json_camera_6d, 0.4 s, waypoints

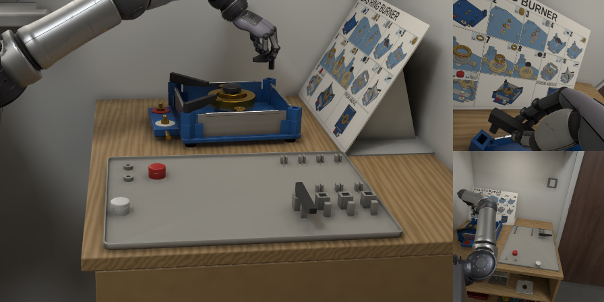R 91 -220 1714, 18 76 63, 84 21 -50, 7, tips 12 29 105, 21 47 106, 5 49 105, -8 36 47. Base. Camera 549, 2 -93 -36
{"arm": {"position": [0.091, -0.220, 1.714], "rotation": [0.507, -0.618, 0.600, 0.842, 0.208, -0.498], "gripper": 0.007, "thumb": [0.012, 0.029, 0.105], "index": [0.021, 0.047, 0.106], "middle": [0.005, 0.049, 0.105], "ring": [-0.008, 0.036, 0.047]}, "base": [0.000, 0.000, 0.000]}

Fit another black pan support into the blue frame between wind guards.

{"arm": {"position": [0.086, -0.209, 1.733], "rotation": [0.531, -0.611, 0.587, 0.825, 0.215, -0.522], "gripper": 0.000, "thumb": [0.016, 0.049, 0.097], "index": [0.018, 0.036, 0.101], "middle": [0.005, 0.042, 0.102], "ring": [-0.008, 0.036, 0.047]}, "base": [0.000, 0.000, 0.000]}
